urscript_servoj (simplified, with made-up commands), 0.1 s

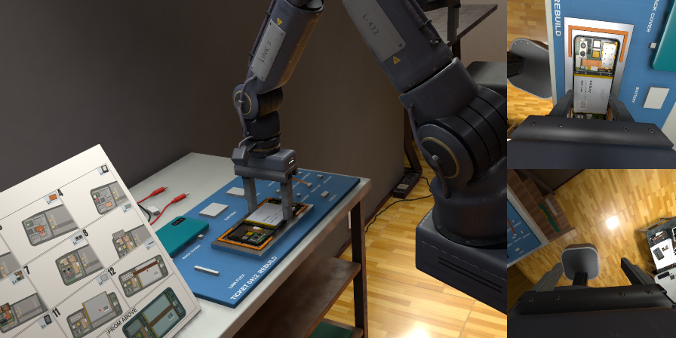R joints -15 16 1 92 -20 78 21, 439 -182 265, 0 0 -100, 0 -100 0, 110. L joints -4 30 -26 112 -11 35 103, 406 322 43, 0 0 -100, 92 40 0, 67. Torso joints 512. Base. Camera -434 877 557, 78 -49 -39, -57 -82 -10
right: servoj([-0.2570, 0.2848, 0.0106, 1.6135, -0.3492, 1.3535, 0.3623])
right: rq_move(0)
left: servoj([-0.0662, 0.5200, -0.4582, 1.9485, -0.1865, 0.6126, 1.8019])
left: rq_move(101)
set_torso([0.512])
set_base([0.000, 0.000, 0.0000])

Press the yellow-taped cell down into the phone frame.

left: servoj([-0.0686, 0.5168, -0.4590, 1.9487, -0.1870, 0.6161, 1.8030])
left: rq_move(107)
set_base([0.000, 0.000, -0.0001])
